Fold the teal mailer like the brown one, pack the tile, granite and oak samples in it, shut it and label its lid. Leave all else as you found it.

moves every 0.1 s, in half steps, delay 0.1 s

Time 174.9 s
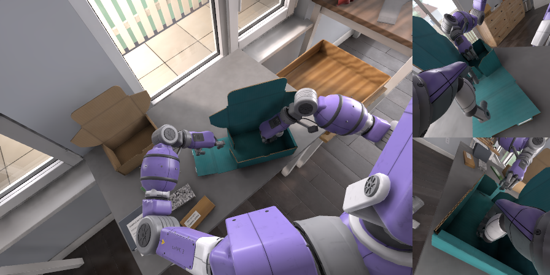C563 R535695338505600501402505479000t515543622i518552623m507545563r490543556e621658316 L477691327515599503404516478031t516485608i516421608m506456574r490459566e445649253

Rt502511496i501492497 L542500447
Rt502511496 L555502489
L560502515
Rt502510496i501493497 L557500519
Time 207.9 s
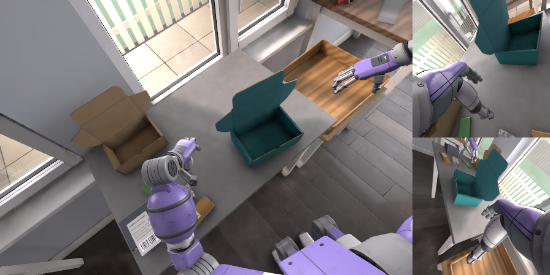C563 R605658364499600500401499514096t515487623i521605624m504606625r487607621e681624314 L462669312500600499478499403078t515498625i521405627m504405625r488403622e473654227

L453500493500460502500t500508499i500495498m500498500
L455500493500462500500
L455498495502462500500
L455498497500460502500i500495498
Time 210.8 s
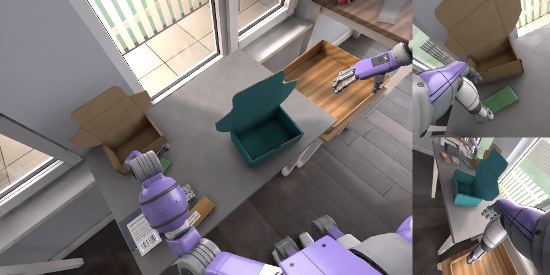C563 R605658364500600500401500514096t515487623i521605624m504606625r487607621e682623314 L420675310500600500586500448084t515503624i521403626m504404625r488403622e474654236

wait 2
L502530496500496500500t500497500i500501500m500502500r500502500
L503562492500492500500t500494500i500504500m500505500r500505500
L503582494r500505500
L500576498t500495500i500504500m500505500r500505500
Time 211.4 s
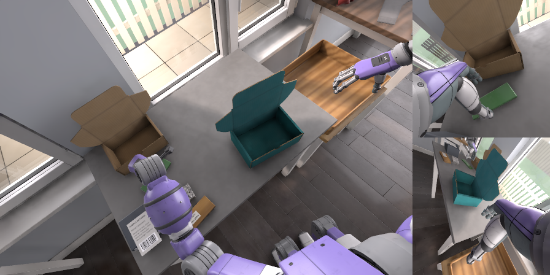C563 R605658364500600500401500514096t515487623i521605624m504606625r487607621e682623314 L420683309500600500587500451076t515498624i521406626m504407625r488407622e476657234

L502566500t500495500i500504500m500505500r500505500
L500546500t500495500i500504500m500505500r500505500
L500524500t500495500i500504500m500505500r500505500
Lt500495500i500504500m500505500r500505500
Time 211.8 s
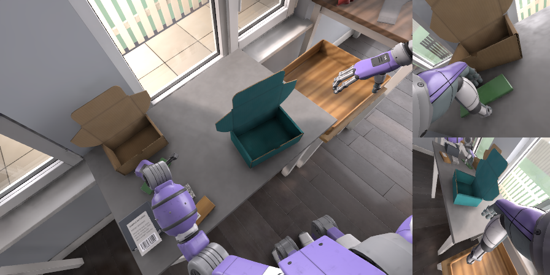C563 R605658364500600500401500514096t515487623i521605624m504606625r487607621e682623314 L420694309500600500587500451065t515493624i521411626m504413625r488413622e479661233

Lt500496500i500504500m500505500r500505500
Lt500496500i500504500m500505500r500505500
Lt500496500i500504500m499505500r500505500
Lt500496500i500504500m499505500r500505500
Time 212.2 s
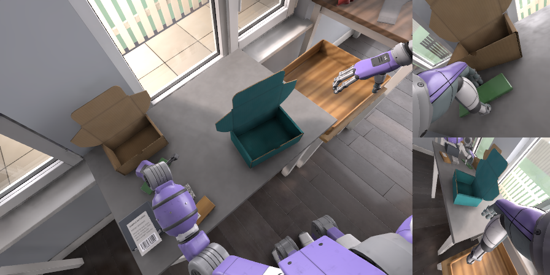C563 R605658364500600500401500514096t515487623i521605624m504606625r487607621e682623314 L420695309500600500587500451054t515487624i521416626m504420625r488419622e479661233

Lt500496500i500505500m500505500r500505500
Lt500496500i500505500m500499500r500505500
Lt500501500i500505500m500499500r500499500
Li500505500r500499500
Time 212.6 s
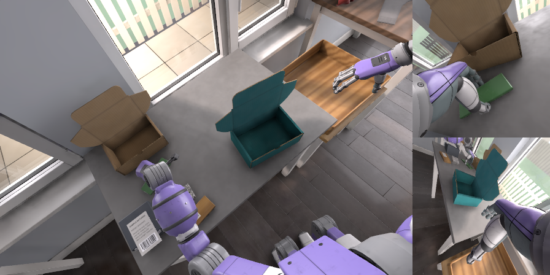C563 R605658364500600500401500514096t515487623i521605624m504606625r487607621e682623314 L421695309500600500587500451048t515485624i521422626m504422625r488423622e479661233

Lt500499500i500501500m500501500r500501500
Lt500488499i500504499m500503499
Lt501479497i500509499m500506499r500503499
Lt502475495i500512498m500506499r500504499
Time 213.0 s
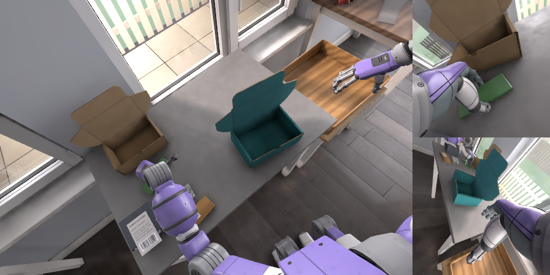C563 R605658364500600500401500514096t515487623i521605624m504606625r487607621e682623314 L421695309500600500587500451046t515484624i521423625m504423625r488423622e479661233

Lt501477495i500513497
Lt501476495i500515497m501508498
Lt501477495
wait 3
L500490500
L500480500
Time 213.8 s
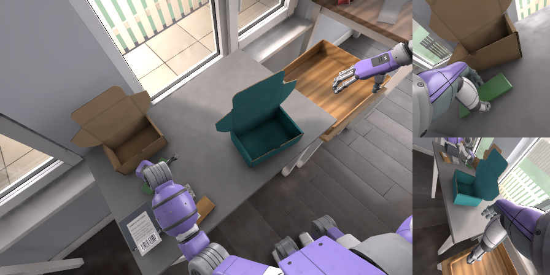C563 R605658364500600500401500514096t515487623i521605624m504606625r487607621e682623314 L421695309500600500587500451044t516483624i521424625m504423625r487424621e479661233

L500460500500500500500
L500444500
L498428502
L498420500
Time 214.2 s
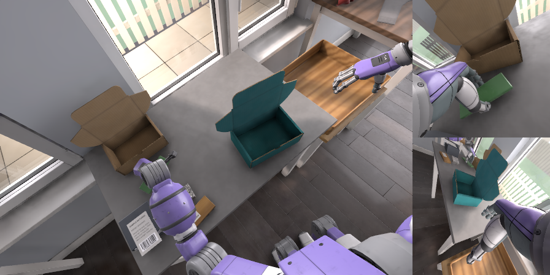C563 R605658364500600500401500514096t515487623i521605624m504606625r487607621e682623314 L421688309500600500587500451044t516483624i521424625m504424625r487424621e478659233

L500418500
L500426500
L500452500
L500482500
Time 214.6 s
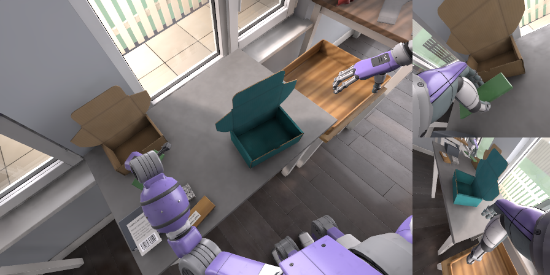C563 R605658364500600500401500514096t515487623i521605624m504606625r487607621e682623314 L420671309500600500587500451044t516483624i521424625m504424625r487424621e473653236

hold
hold
hold
hold
hold
hold
hold
Lt500476495
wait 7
L542498501500512500500
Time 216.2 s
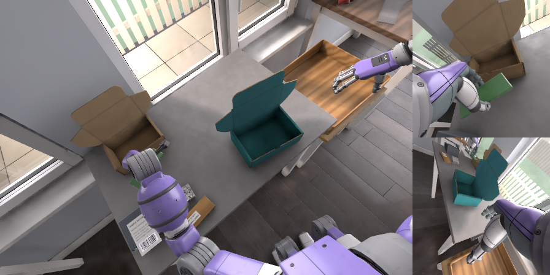C563 R605658364500600500401500514096t515487623i521605624m504606625r487607621e682623314 L420670309500600500587500451045t516483625i521424625m504424625r487424621e473653236

L583498502500522500500
L605500504500526500500
R500500500 L605498504500526500500
L605500504498528498500
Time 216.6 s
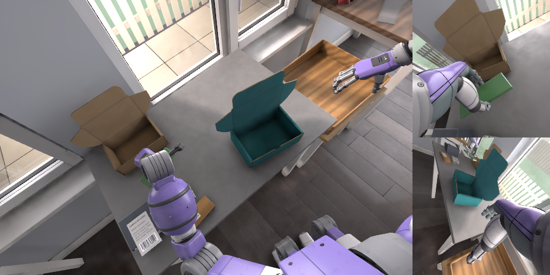C563 R605658364500600500401500514096t515487623i521605624m504606625r487607621e682623314 L434670310500600500581500441045t516483624i521424625m504424625r487424621e476657233

L603500506498528498500
L606500508500528498500
L604498510500528500500
L606500512500528498500
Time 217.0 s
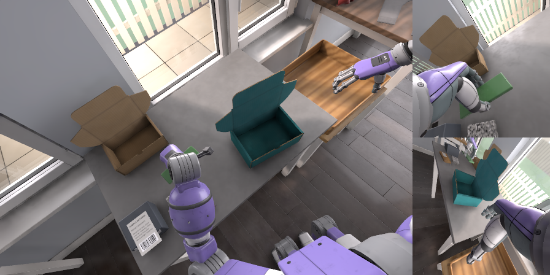C563 R605658364500600500401500514096t515487623i521605624m504606625r487607621e682623314 L455670311500600500568500427044t516483624i521424625m504424625r487424621e480662230

L604500514500528498500
L603500518500528498500
L599498523500526500500
L600498530500518500500
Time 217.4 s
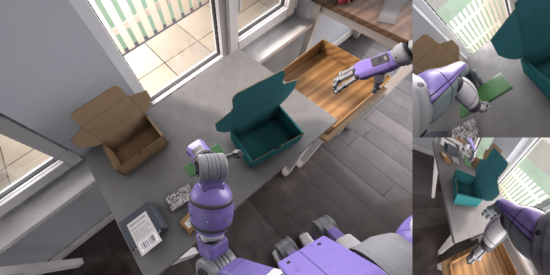C563 R605658364500600500401500514096t515487623i521605624m504606625r487607621e682623314 L479670315500600500550500413044t516483624i521424625m504424625r487424621e485666234

L595498537
L592498544
L592500548500500498500
L592500550
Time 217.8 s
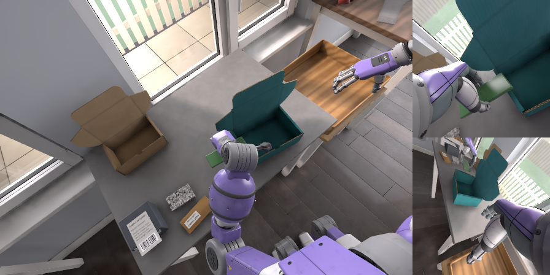C563 R605658364500600500401500514096t515487623i521605624m504606625r487607621e682623314 L496670321500600500545500411044t516483624i521424625m504424625r487424621e490668243

L591500552
L591498552e546494567
L588500550e533486561
L580510543e516480548
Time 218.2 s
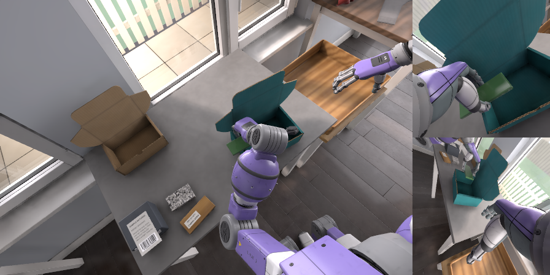C563 R605658364500600500401500514096t515487623i521605624m504606625r487607621e682623314 L515670332500600500545500411044t516483624i521424625m504424625r487424621e500668257

L567526536e506480534
L547548527e505496509
L530568517e501508492
L513588507e499518472
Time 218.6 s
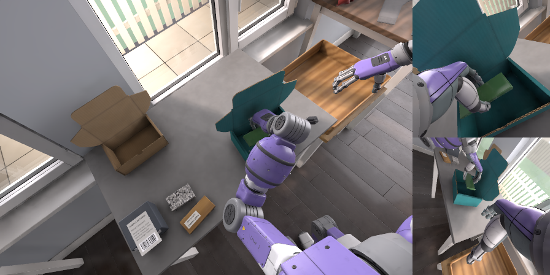C563 R605658364500600500401500514096t515487623i521605624m504606625r487607621e682623314 L529675340500600500545500411044t516483624i521424625m504424625r487424621e503665265

L502594502e500522462
L500570498t499476495m499507499r501504500e502518470
L500540498e500510484
L500516500e499504494
